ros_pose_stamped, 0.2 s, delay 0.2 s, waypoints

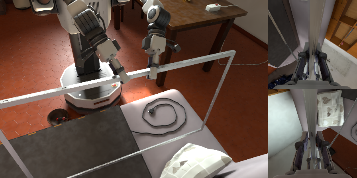R 844 -62 1019, 71 31 -63, -67 2 -74, 23. L 855 43 1011, 67 -41 -62, 67 -2 74, 12. Camera 1262 -254 1465, -59 33 -73, 43 90 7
right_pose: {position: {x: 0.8436, y: -0.0624, z: 1.0189}, orientation: {x: -0.677, y: 0.598, z: -0.182, w: 0.388}}
right_gripper: {position: 0.0226}
left_pose: {position: {x: 0.8548, y: 0.0431, z: 1.0106}, orientation: {x: 0.698, y: 0.567, z: 0.146, w: 0.413}}
left_gripper: {position: 0.0119}

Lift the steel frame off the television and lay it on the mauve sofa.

right_pose: {position: {x: 0.8434, y: -0.0629, z: 1.0197}, orientation: {x: -0.676, y: 0.595, z: -0.189, w: 0.391}}
right_gripper: {position: 0.0355}
left_pose: {position: {x: 0.8544, y: 0.0432, z: 1.0121}, orientation: {x: 0.696, y: 0.567, z: 0.146, w: 0.416}}
left_gripper: {position: 0.0053}
